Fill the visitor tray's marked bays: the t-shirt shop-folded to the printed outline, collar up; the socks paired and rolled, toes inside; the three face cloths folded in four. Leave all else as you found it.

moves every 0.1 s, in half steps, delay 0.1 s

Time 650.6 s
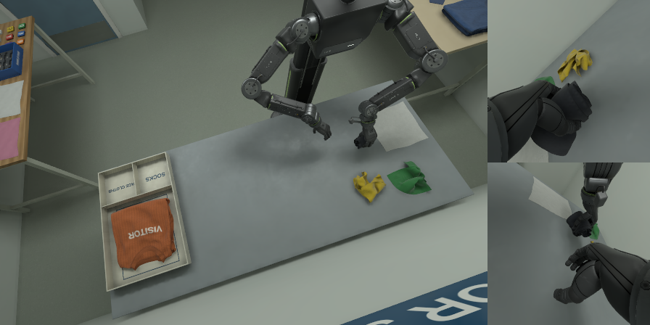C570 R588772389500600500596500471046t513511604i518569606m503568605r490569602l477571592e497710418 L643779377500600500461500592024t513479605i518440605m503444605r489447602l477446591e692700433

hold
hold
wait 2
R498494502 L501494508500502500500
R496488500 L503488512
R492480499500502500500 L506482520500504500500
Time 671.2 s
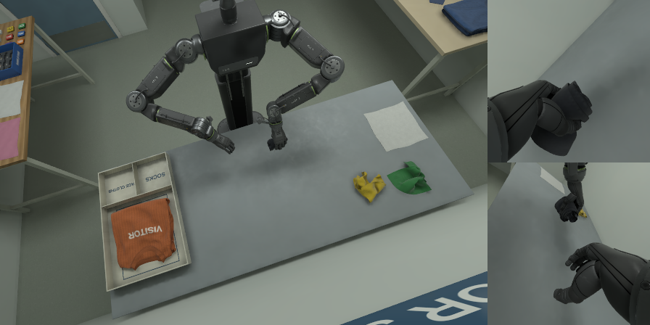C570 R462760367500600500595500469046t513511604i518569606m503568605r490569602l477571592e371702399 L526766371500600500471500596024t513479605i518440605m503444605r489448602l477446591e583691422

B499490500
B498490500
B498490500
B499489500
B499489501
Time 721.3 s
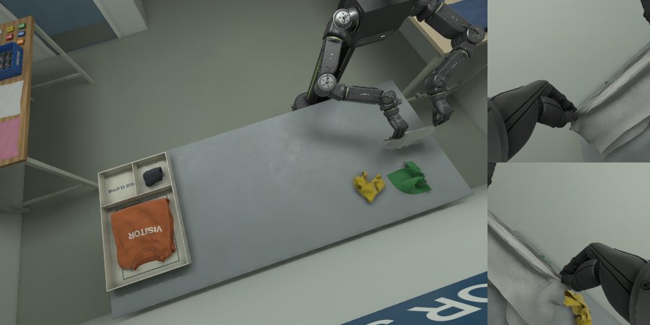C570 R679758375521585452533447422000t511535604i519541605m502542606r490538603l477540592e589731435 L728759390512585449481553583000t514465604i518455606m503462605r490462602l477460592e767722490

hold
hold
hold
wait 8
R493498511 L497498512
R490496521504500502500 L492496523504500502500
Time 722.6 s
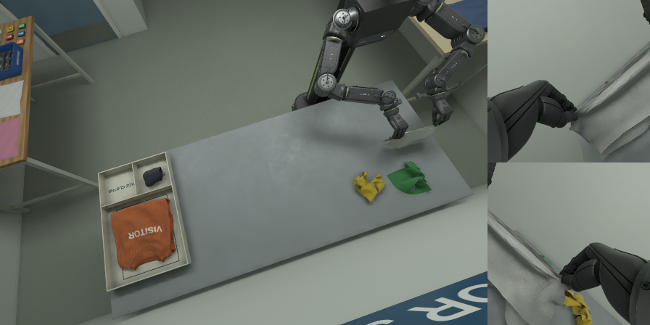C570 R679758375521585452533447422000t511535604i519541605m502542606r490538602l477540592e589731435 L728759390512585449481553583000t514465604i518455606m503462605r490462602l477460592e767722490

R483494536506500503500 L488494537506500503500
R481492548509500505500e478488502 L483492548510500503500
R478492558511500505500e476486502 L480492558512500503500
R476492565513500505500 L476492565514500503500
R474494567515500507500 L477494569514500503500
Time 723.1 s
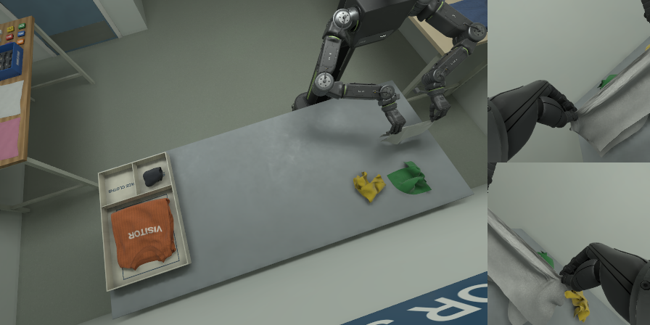C570 R676757382519587455534452419000t511535604i519541605m502542606r490538602l477540592e585730436 L725758398510588453481548585000t514465604i518455606m503462605r490462602l477460592e769721492

R475496569515500507500 L477496571514500503500e512490515
R475498569515500507500 L477498571514500503500e511486513
R475500569513500507500 L477500571514500503500
R475500569513500507500 L475500569516500502500
R475500569513500507500t508538473 L477502569516500502500
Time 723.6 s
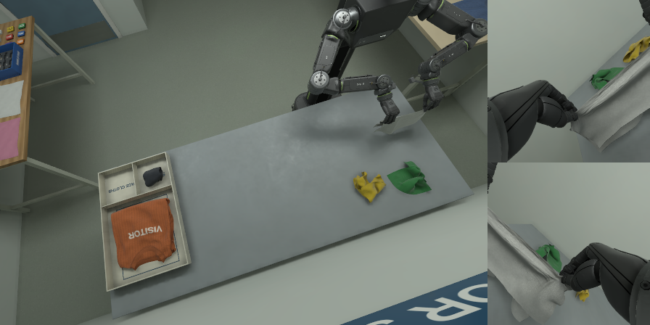C570 R671757397515592464536461415000t511535604i519542605m502542606r490538602l477540592e579729437 L719757413508592462480539590000t514465604i518455606m503462605r490462602l477460592e772719496

R476500565513500505500e484486502 L478502564514500503500
R480502558513500505500e485452489 L480504560512500503500
R483504548511500505500e490434483 L483504550510500503500e504484502
R486504538508500503500e494436484 L488504539508500501500e504472496
R488502523e497458490 L492502525e502474496
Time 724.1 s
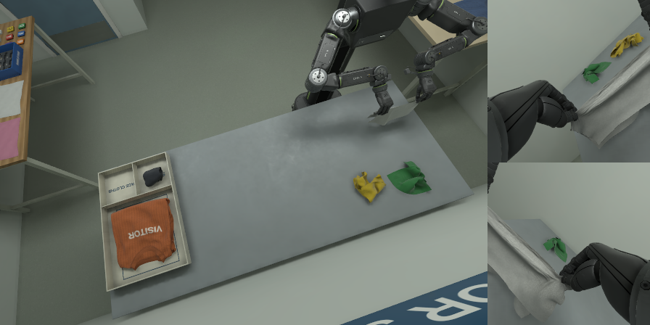C570 R666757411512595472537470412000t512536603i519542605m502542606r490538602l477540592e576723437 L715758426506595471479530593000t514465604i518455606m503463605r490462602l477460592e774718498

R493500513i495474485
R496498504502500502500
Rt508539473i495474484m502486492
hold
R498500502
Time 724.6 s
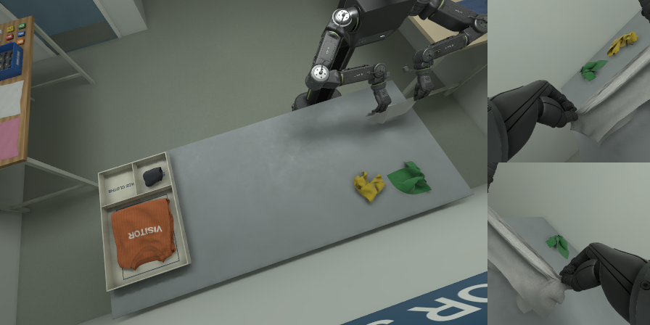C570 R665758413511596475537472411000t512535604i519541605m503542606r490538602l477540592e576717436 L714758429506596473479528594000t514465604i518455606m503463605r490462602l477460592e774715498

hold
hold
hold
hold
hold
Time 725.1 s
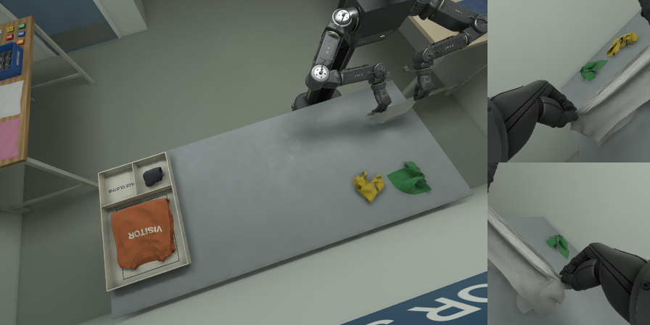C570 R665758414511596475537473411000t512536604i519542605m503543606r490538602l477540592e576717436 L714758429506596473479528594000t514465604i518455606m503463605r490462602l477460592e774715497

hold
R500504498502500500500 L502502498502500502500
R501506494504500502500e506488495 L503506494506500501500
R503512488506500503500e509482493 L505512489508500501500
R504514483509500505500e511480491 L507514485510500501500
R506518479513500505500e511488493 L508518481512500503500
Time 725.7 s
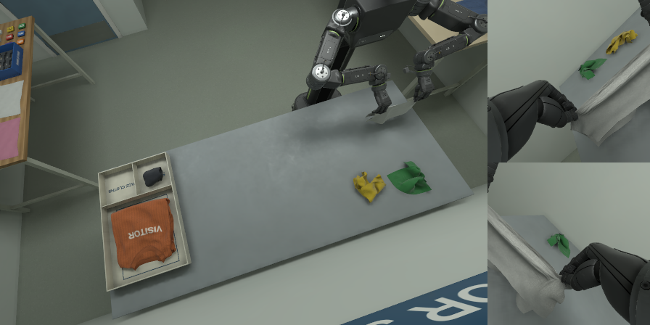C570 R665759412510597477537475411000t512536604i519542605m503543606r490538602l477540592e576716435 L714759428505597476479525595000t514465604i518455606m503463605r490462602l477460592e774715497

R506518477513500505500 L508518477514500503500
R508518475513500505500 L508520475512500503500
R507518473511500505500 L508518475510500503500
R507518473511500505500 L510518475510500503500
R507516473510500503500 L509516473510500503500
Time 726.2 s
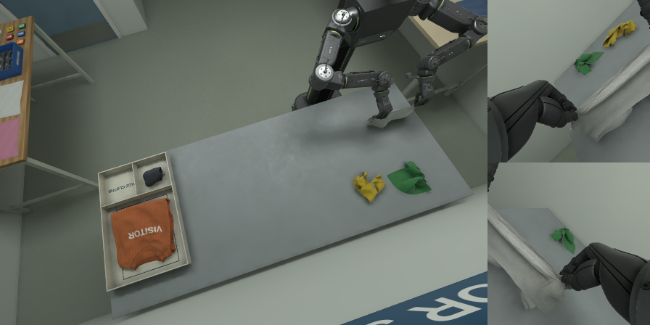C570 R667763407506599486538485409000t512536604i519542606m503543606r490538602l477540592e579714434 L716764423503599485478515596000t514465604i518455606m503463605r490462602l477460592e772715495

R507516473508500503500m501485491 L509516473510500503500
R507516471508498503500 L509516473510500503500
R507518473509498505500 L509516473510498501500
R507518473511500505500 L509518473510500501500
R508518475511500505500 L509518473510500501500
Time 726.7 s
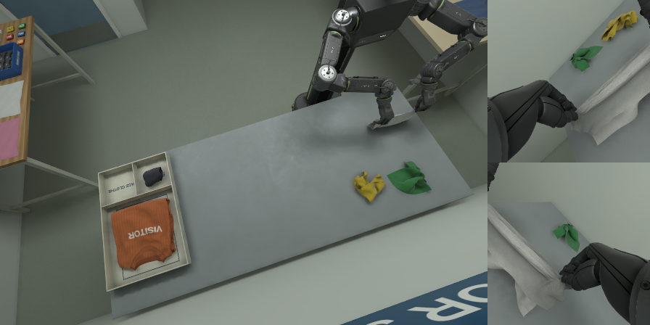C570 R669767401503600493539493408000t512536604i519542606m503543606r490538602l477540592e582715433 L718767417501600493478507597000t515465604i518455606m503463605r490462602l477460592e770715492

R508520475508500503500 L510520475510500503500
R506520477508500503500 L508520477508500503500
R506522477508500503500e522500494 L508522477508500503500e486500481
R506522477511500505500 L508522479510500501500
R506524477511500505500 L508524477510500501500
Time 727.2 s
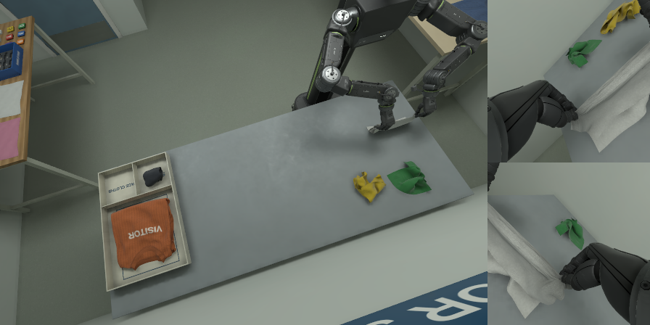C570 R670771396500600500539500408000t512537603i519542606m503543606r490538602l477540592e587716431 L719772412499600500478500598000t515465604i518455606m503463605r490462602l477460592e768716488

R506524477509500505500 L508524479510500501500
R506526479508500503500e522522500 L508524479510500503500
R506526479508500503500 L508524479510500503500
R506526479510500503500 L508524479508500503500
R506526479511500505500 L506526479508500501500
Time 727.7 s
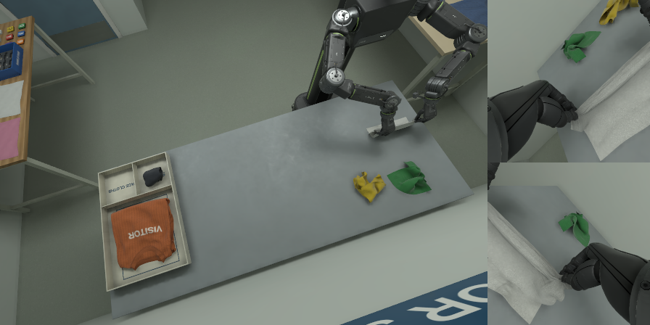C570 R672777391497600508538509408000t512537603i519542606m503543606r490538602l477540592e592718431 L721777407498600509478491597000t515465604i518455606m503463605r490462602l477460592e764716484

R504526480511500505500 L508526479510500501500
R506524479508500503500 L506526479510500501500
R506524479508500503500 L506524479510500503500
R506524479508500503500 L506526479510500503500
R506526479511498505500 L508526479510500503500
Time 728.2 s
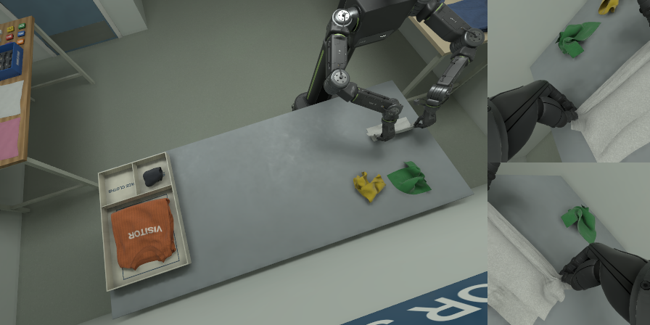C570 R674782387494599515538516409000t512537603i519542606m503543606r490538602l477540592e598720430 L722783402496599516478484596000t515465604i518455606m503463605r490462602l477460592e760719480

R504526478511498505500 L508526479510500501500
R506526479511500505500 L508526481510500501500
R506526479509500505500 L508524481510500501500
R506524479508500503500 L508524479510500501500
R504522480508500503500 L506522479508500501500
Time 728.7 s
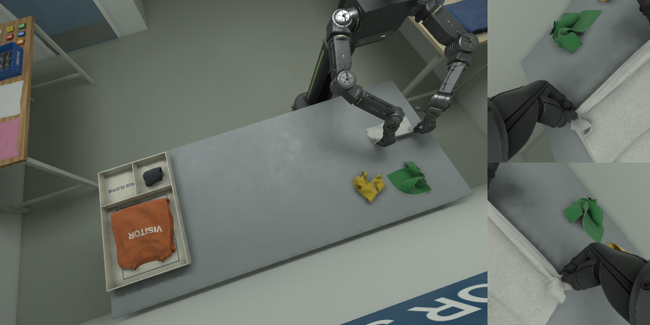C570 R675789381490597523538526411000t512537603i519543606m503543606r490538602l477540592e606722430 L724789397494597525479475594000t515465604i518455606m503463605r490462602l477460592e754721476

R504520482506500503500 L506520481508500501500
R503516486506500503500 L505516485506500501500
R501512490 L505512491504500502500
R500508496 L504508496
hold
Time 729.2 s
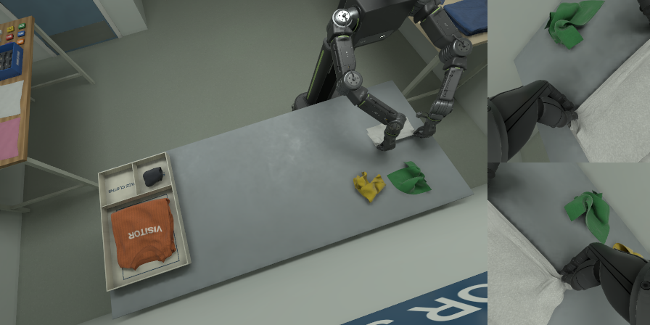C570 R677792378488595528537531412000t512537603i519543606m503543606r490538602l477540592e614724431 L725792393493595530479469593000t515465604i518455606m503463605r490462602l477460592e748723472

hold
L500500504
hold
Rt507537474i495473484 Lt505461472m502510493
R498498502496500498500t505525485i497484491m500494495r499507501l498506501 L502500502496500498500t502472483i498518491m501501497r499493502l499495501
R498498500492500497500t501498499i499506500m500511500r499517501l498517502 L502498502492500497500t499499497i499497499m500486501r499485502l497483501
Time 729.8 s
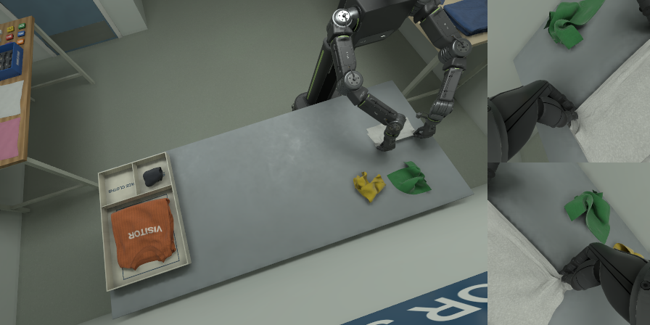C570 R677793377488595528537530412000t512537603i519543606m503543606r490539603l477540592e615725432 L725793393493595530479470593000t515465604i518455606m503464604r490462602l477460592e747724472

R498498500487500495500t501477502i499519501m500523501r499527501l499523501 L502498502488500497500t498520500i499482499m500476501r499476502l499477500
R498498500487500495500t501473501i499521499m501520499r500518499l502521499 L500498502486500497500t497526501i500481499m500473501r500477500l501478499
R498498502487500493500t501475501i499519499m501514499r501509498 L498498502486500497500t497526501i500482498m500479500r501486499
R500498504485500493500t500490500i499509499m500505499r501505499l502506499e482496498 L498496502486500497500t499512500i500492499m500491499r501494498l502493499e513496507
R498498504485500493500t500498500i500502500 L498496502485500495500t500503500i500499500m500498500
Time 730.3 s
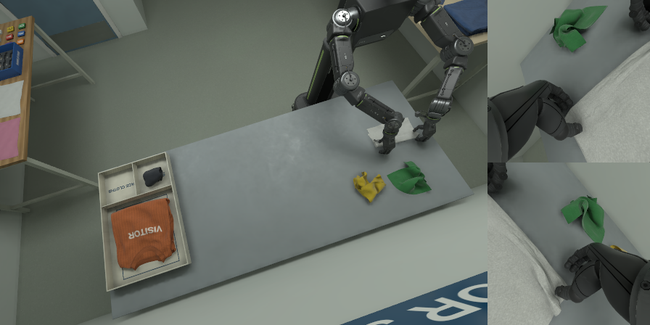C570 R677792377491597521538522410037t513515604i518563606m503564605r489562602l476565592e611725431 L726793393495597522478478595036t513485604i518436605m504436605r489435603l476435592e750724474

R499496506485498495500r500503500 L498496504485500495500t500499501
R496496504487500495500 L498498504486500497500
R498496504487500493500 L499498506486500497500
R498498504487500493500 L499498506486500497500
R498498504487500493500 L498496504486500497500
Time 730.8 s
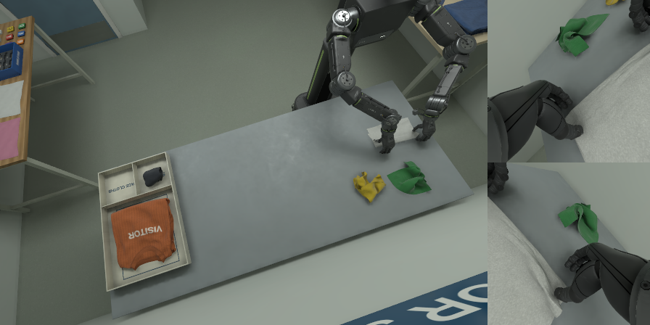C570 R677792377496600509538510408041t513513604i518565605m503566605r489566602l477567592e606724431 L726792393498599510478490597041t513487605i518435605m504434605r490434602l477432592e754723476

R498496504485500495500 L498496504486500497500
R498496504487500495500 L498496504486500497500
R498496504492500497500
hold
L500498502498500500500
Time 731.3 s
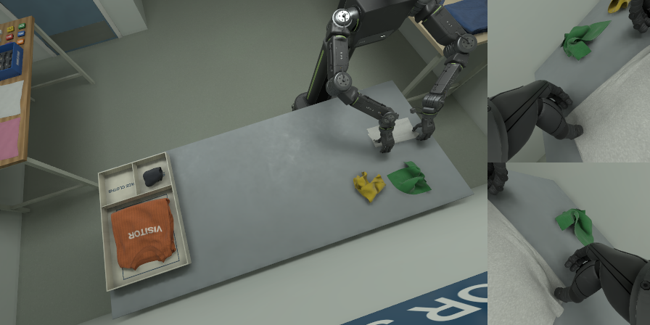C570 R677792377500600501539501408041t513513604i518565605m503566605r489566602l477567592e602725431 L726792393500600501478499598040t513487605i518435605m504434605r490434602l477432592e756724479

hold
hold
R499488506496500498500 L497488506496500498500
R497476510494500497500 L495476511494500499500
R495470515492500497500 L495470515494500499500
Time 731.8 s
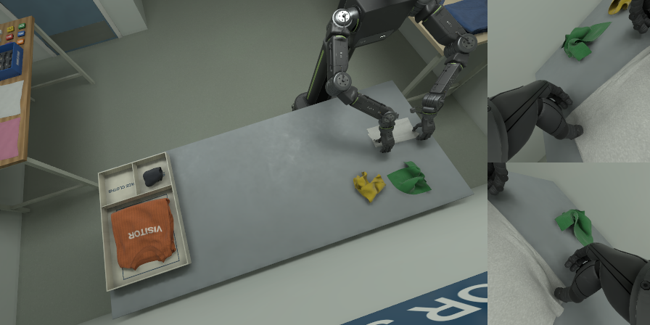C570 R677791377500600499539499408041t513513604i518565605m503566605r489566602l477567592e602725431 L725791393500600499478501597040t513487605i518435605m504434605r490434602l477432592e757724479

R492472519 L494470519494500499500
R492474523496500498500 L494474523
R490478525 L492478525496500498500e513486507
R494484519498500498500 L494486519e509490505
hold
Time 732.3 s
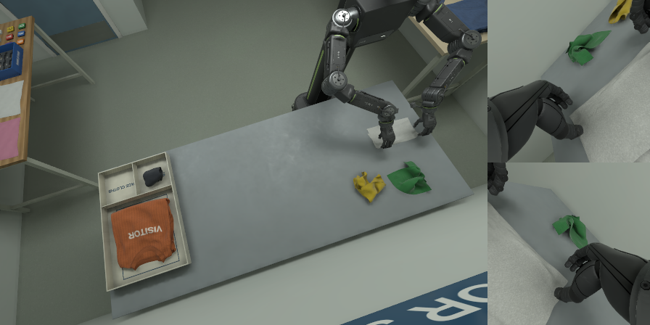C570 R675785381502600495539495408041t513513604i518565605m503566605r489566602l477567592e597723431 L724785397501600495478505597040t513487605i518435605m504434605r490434602l477432592e761722482

hold
R500500502
hold
L498498502
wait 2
L496498502
hold
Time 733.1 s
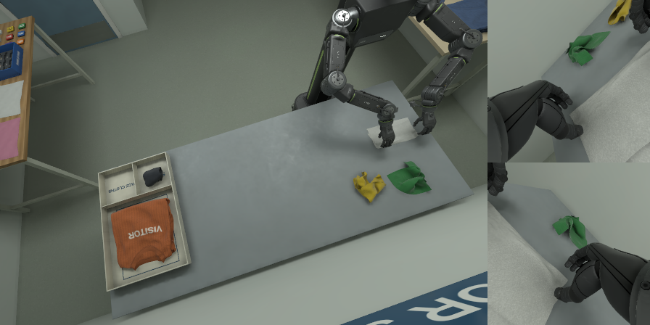C570 R675785382502600495539495408041t513513604i518565605m503566605r489566602l477567592e595723431 L724785398501600495478505597040t513487605i518435605m504434605r490434602l477432592e761722483

hold
hold
R497498514t500498500i500503500m500502500r500503500l500503500 L495498511t500502500i500497500m500497500r500497500l500497500
R497498526t500492500i500509500m500508500r500509500l500506500 L492498521t500508500i500492500m500492500r500492500l500494500
R496500539502498502500t500488500i500513500m500512500r500513500l500512498 L487498531502500500500t500513500i500487500m500488500r500487500l500489498
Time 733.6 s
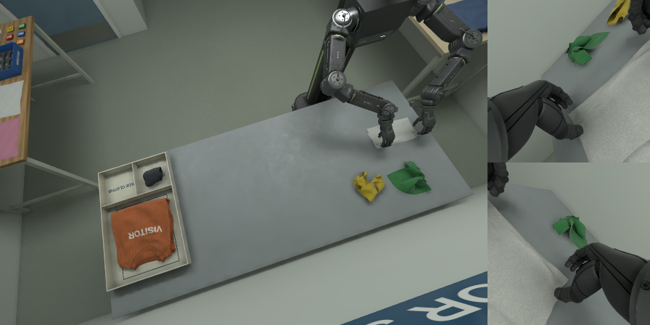C570 R675785383502600495539495408043t513512604i518567606m503567605r489567602l477569592e595723431 L723785398501600495478505597042t513488605i518433605m504433605r490433602l477430592e761722483

R495500547e488496501 L484500540m500490500
R495500549504498502500 L482502542504502502500
R495502549 L482502542
R494504545504498502500t500499500 L484502538504502502500
R494506539 L487504533
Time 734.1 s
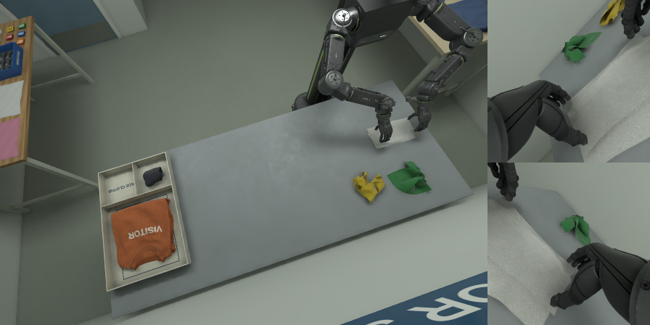C570 R674785392501600497540497408065t513501604i518579606m503578605r489579602l477579590e592723432 L720785406501600496479504598066t513500605i518421605m503422605r490421602l477421590e764722486

R493510529 L490512525
R494518521 L494518519502502500500
R497522512 L495522513
R499524508 L497522508
R498516504 L498516504
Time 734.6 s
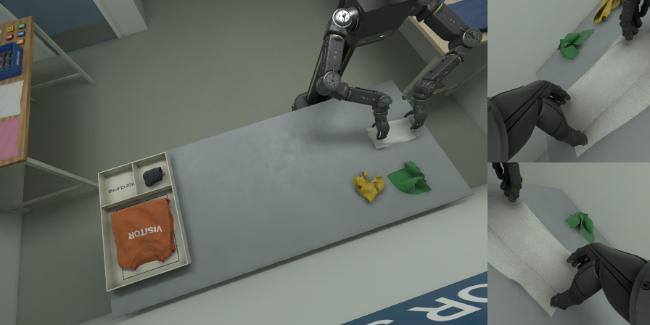C570 R673789397501600498540498408066t513500604i518579606m503578605r489579602l477579590e590725433 L718789411501600498480502598067t512501605i518421605m503421605r490421602l477421590e765724487

hold
hold
hold
R500504502 L498504502
R500510502 L498510502
R500514502 L498514502
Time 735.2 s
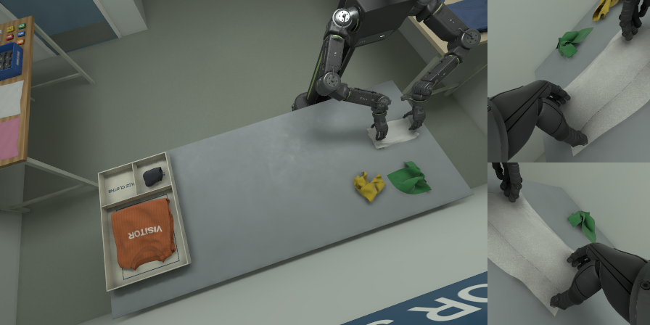C570 R673791398501600498540498408066t513500604i518579606m503578605r489579602l477579590e590727433 L718791411501600498480502598067t512501605i518421605m503421605r490421602l477421590e764725488

R498514502 L500514502e495502494
R498514500 L500514502
R498514500 L500514502
R500510502
L498504502
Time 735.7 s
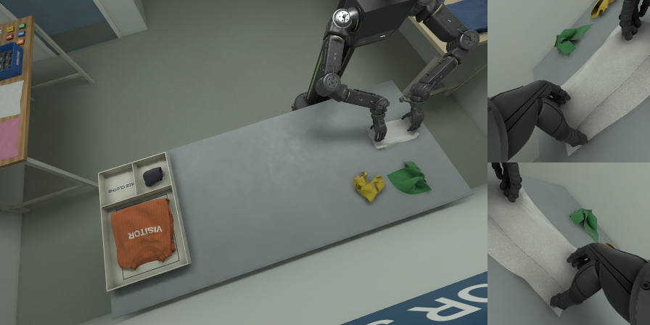C570 R673794397501600498540498408066t513500604i518579606m503578605r489579602l477579590e591729434 L718794411501600498480502598067t513501605i518421605m503421605r490421602l477421590e764726487

Lm500501500r500502500l500501500
Lt500495500i500503500m500502500r500506500l500505502
Lt501489501i500506501m500504500
Lt501487500i500507500m500504500
Rt501500500 Lt501491500m500504500r500503500l500503500
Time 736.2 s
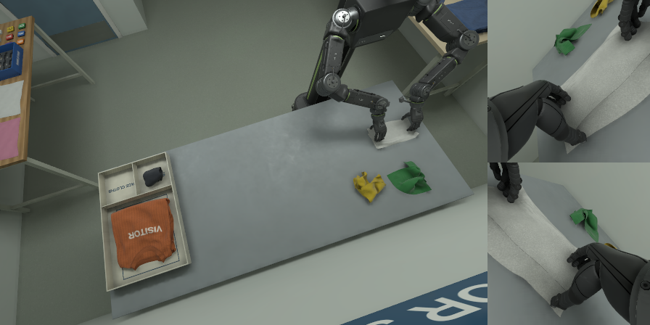C570 R673794398501600498540498408066t512500604i518579606m503578605r489579602l477579590e591729434 L718794411500600498480502598059t512496605i518425606m504424605r490426602l477425592e763727487

Rm501500500 Lt500497500r500504500l500503500
Lt500498500i500502500m500504500r500506500l500506500
Lt500499500m500504500r500506500
Lt500500499
Lr500503500l500502500
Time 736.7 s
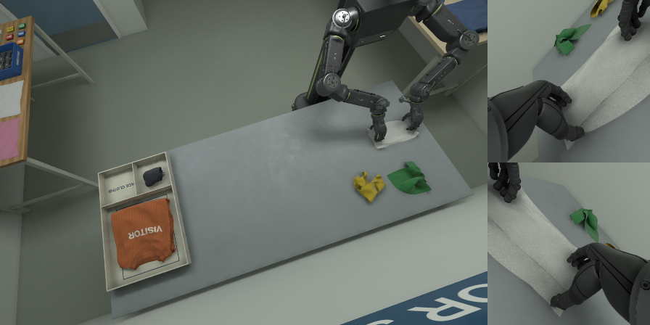C570 R673794398501600498540498408066t512500604i518579606m504579605r489579602l477579590e591729434 L718794411500600498480502598048t513490605i518430606m504429605r490433602l477431592e763727487

Rt501505500i500497500m500496500r500496500l500496501 Lt500497500i500503500m500503500r500502500l500502500
R496502504t501510500i500491500m500491500r500490500l500495501 Lt500491500i500506500m500505500r500502500l500503500
R497502508t500512500i500489500m500489500r500488500l500495501 L499500506t500493500r500502500
R495502511t501513500i500495500m500497500r500495500 Lm500504500r500504500l500503500
R497502510t502530495i499487499m500493499r500496500l499497499e500494498 L497500508t500498500i500503500m500504500r500506500l500505500
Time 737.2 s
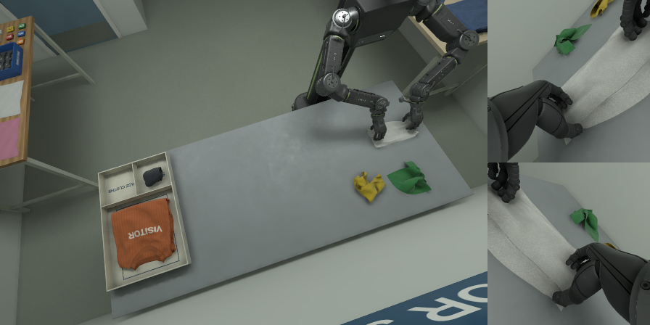C570 R673794398501600498540498408050t512508604i518570606m504570605r489569602l478571593e591729434 L718795412501600498480502598038t513484604i518435606m504434605r490436602l477435592e763727487

R497502508t504544484i499478495m500488497r500496500l499496499e500494498 L497500508m500504500l500505500
R497502508t504538485i499477495m500486497r500494500l499494499 L497500508i500503500r500504500l500504500
R497500510t502517493i500485496m500488498r500490500l499491499 L497500508m500503500r500503500l500503500
R497498510t500498503i500494499m500494500r500490500l500491500 Ll500503500
Rt499493505i500496500m500497502r500491500l500492500 Li500502500m500502500r500502500
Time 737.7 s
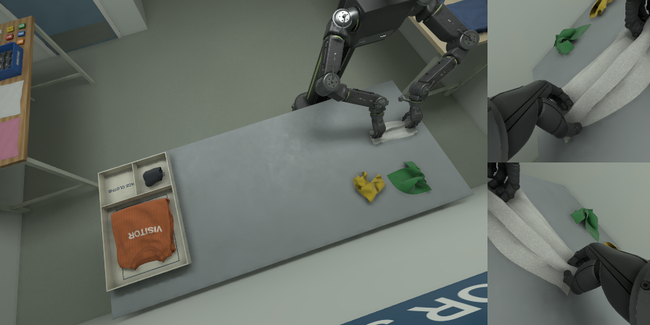C570 R672795400501600498540498408000t515543596i517555603m504556603r489561602l477562592e590728434 L717795413501600498480502598032t513483605i517438606m504438605r490443602l477441592e764727488

Rt498491505i500497501r500493500l500494500 Lt500499500m500502500r500502500l500502500
Rt499492504i501499501r500495500l500495500
Rt499493503r500496500l500496500 Lm500502500l500501500
R498500502r500497500l500497500 Li500501500r500501500l500501500
Rt499496501i500501500 Lt500499500
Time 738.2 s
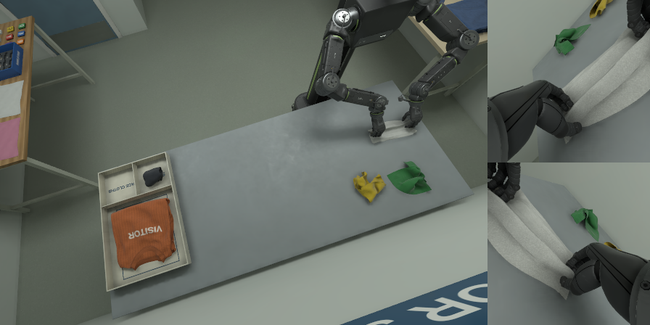C570 R672794400501600498540498408009t513532603i518552604m504554604r489551602l477553592e590728434 L717795413501600498480502598030t513483605i517439606m504440605r490445602l477443592e764727488

Rr500498500 Li500501500m500502500r500501500l500501500
Ri500501501l500499500 Ll500501500
Rt500498501 Li500501500r500501500
Rt500498501i500501501m500500501 Lt500499500
R500500500t500492502i500507501m499506502r500507501l499507501 Lt500503500i500496500m500496500r499494501l500495501
R500502498t500481501i500518501m499517501r500520501l499519501 L500500500t500511501i500487501m500487501r500487501l500487501
R502502496t500474500i500524500m500520500r500525500l500525499 Lt500517500i500482500m500481500r500476500l499480499
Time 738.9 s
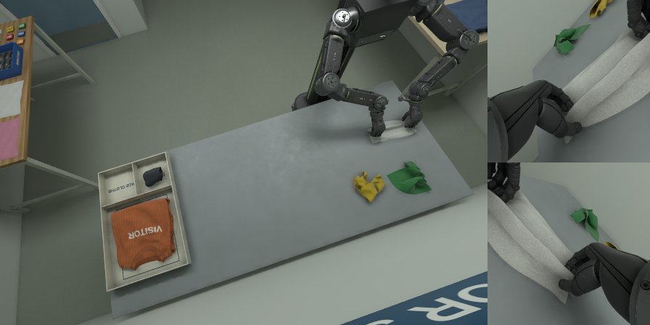C570 R672794400501600498540498408017t513526605i518556605m503556605r489553603l476554593e590728434 L717794413501600498480502598031t513483605i517439606m504440605r489444603l477442593e764727488

R501502494t500475499i500521499m500520499l501518498 L502500498t500516499i500483499m500483499l499482497
R501502494t500479498i500516498m500516499r500512499l501511497 Lt500513499i500488499m500487499r500487499l501489497
R502502496t500485498i500505499m500512499r500507499l501506498 L500500498t500509498i500496499m500492499l501495498
R502500498t500489498m500509499 L500500498t500506499i500501500m499494500
R502500498t500494499i500497501 L500500498t500501500i500501500m500498500r500501500
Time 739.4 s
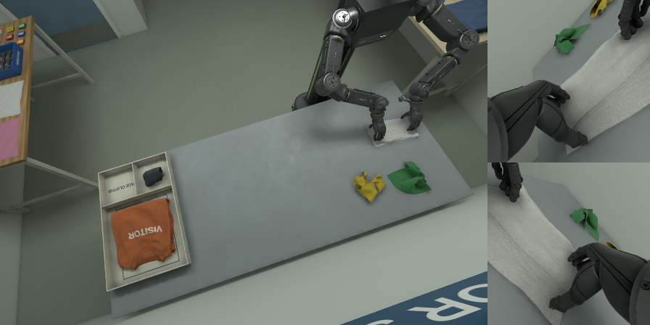C570 R672795399501600498540498408073t513496604i518581605m503582605r489578602l476579590e591728434 L718795413501600498480502598071t512502604i517420605m504418605r490421602l477421590e764727488

R502500496t500498500m500502500 Lt500491502i500502501m500504501r500504500l500503501
R502498496t500508502i500496501m500498501r500496500l500496501 L500498498t500485502i500504501m500507501
R502498496t500518502i500493500m500494501r500495500 Lt501479500i500508501m500508500
R502500496t501527501i500489500m500491501 L502500498t501480499i500509501m500506500
R499500494t501529499i500487500m500491501 L502502498t501487499i500506500m500505500r500502500l500502501
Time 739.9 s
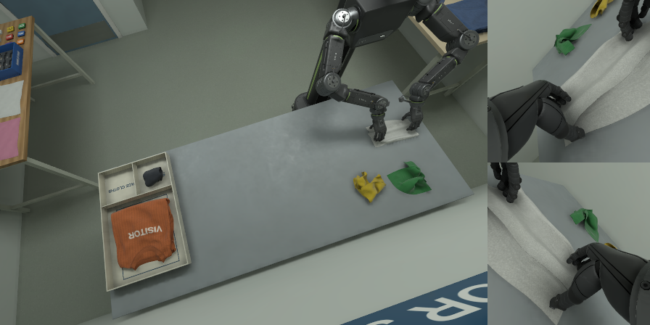C570 R673794398501600498540498408064t512502605i517574606m503581605r489575602l477574592e591728434 L718794412500600498480502598051t513488605i517426606m503424605r490425602l477424591e764727487

R499502494t501519498m500492500r500496500l500499500 L502500498t500494499i500507499m500507500r500507500l500507501
R499502494500500500500i500491499m500491499r500491500l500494500 L500500498t500499499m500507499r500510500l500509501
R502502496i500492499m500490499r500486500l499489499 L500500498m500507500r500510500l500509500
R500500498t500499500i500495499r500488500l499491499 Li500504499m500506500r500509500l500508500
Rt500497501m500495500r500492500l499494498 Lt500502500
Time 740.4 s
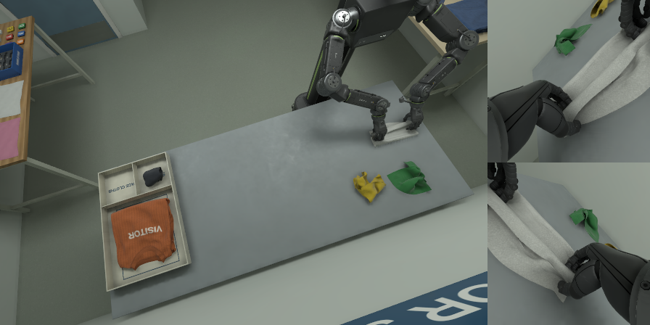C570 R673794396501600498540498408027t513524603i517560605m503568605r489564602l477563594e592728434 L718795411501600498480502598034t513480604i517434606m503433605r490435602l477434592e763727487

Ri500499500r500495500l500497499 Li500502500r500504500
Rt500497501 Ll500502500
Rm500498500r500498500l500498500 Lm500501500
Rr500498500 Lr500501500
Rl500499500 Lt499501501l500501500
Rl500499500 L500500502m500501500r500501500
hold
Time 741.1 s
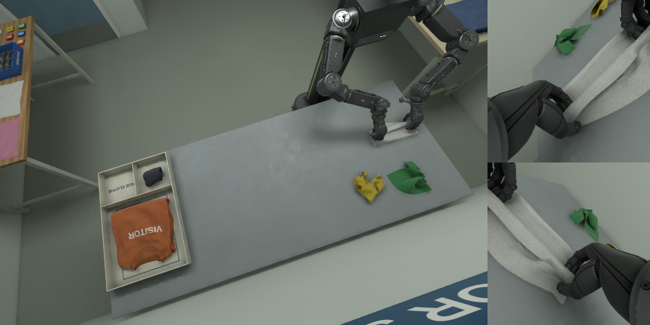C570 R673794396501600498540498408026t513522604i517558605m503563605r489556602l477558592e592728433 L718795411501600498480502598033t513482604i517436605m503436605r490441602l477439592e763727487

Rt499498500l500499500 Lr500501500l500501500
Li500501500m500501500r500501500
Ll500501500
Lm500501500r500501500
Lt500499500m500501500l500501500
R498494502 L500494502
R498480502 L500482502m500501500
R498468504 L500468504
R497462506 L499460508i500501500m500501500r500501500l500501500
R492464519498500498500t500496501i500505501m500500501r500508500l500508500 L496464518498500500500
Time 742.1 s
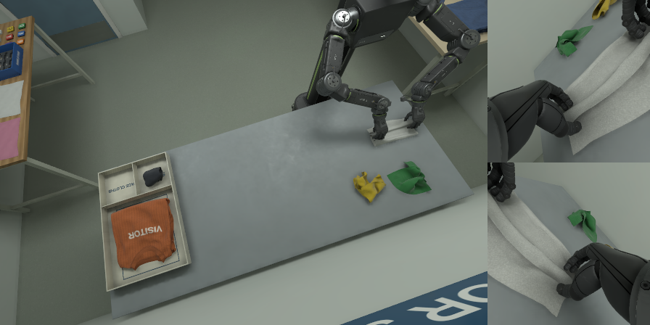C570 R673792396501600498540498408028t512520604i517558605m503563605r489556602l477557592e591727433 L718792411501600498479502598031t513481605i517437605m504438605r490443602l477441592e764726487

R487470531496500498500t500490501i500511501m500506501r500511500l500513500 L493472531496500500500t500506500i500497500m500495500r500490500l500491500
R484480544496500498500t500485500i500515500m500512500r500516500l500516500 L490480539494500499500t500512500i500491500m500489500r500488500l500485500
R482488546496500498500t500484500i500516500m500515500r500515500l501514498e477496506 L490488541t500517500i500485500m500485500r500483500l499482498e514496515
R486494538r500513500 L491494533t500514500i500487500m500487500r500485500l500487497
R492498523l500505498 L494498521
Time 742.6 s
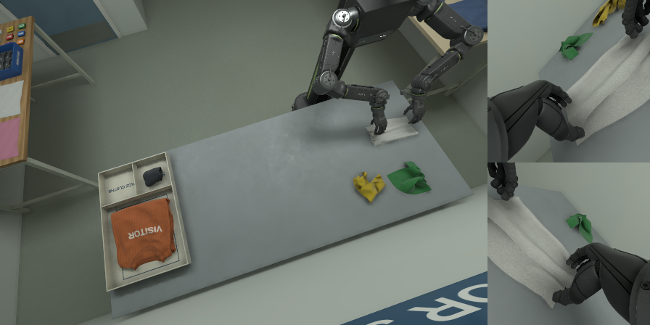C570 R670786404502600496540495409059t512504605i518575606m503576605r489574603l477576592e586725434 L717786418501600495480505598055t513494605i517427606m503427605r490429603l476426592e767724491

hold
R498500504
hold
hold
Rt500505500i500496500m500495500r500495500l500494501 Lt500495500i500505500m500506500r500505500l501512502
Rt500510500i500490500m500489500r500490500l500489501 Lt500490500i500511500m500512500r500510500l501517502
